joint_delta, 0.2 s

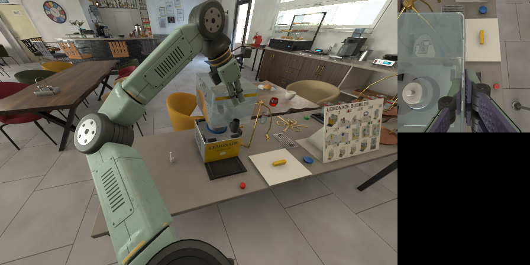R joints -34 105 51 96 64 94 10, 657 -222 377, 8 -51 -86, -99 -10 -4, 3. Torso joints 598. Base. Camera 241 -14 580, 77 -13 -62, -16 -99 0

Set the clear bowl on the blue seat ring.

R487479512538519479498497 B500500500
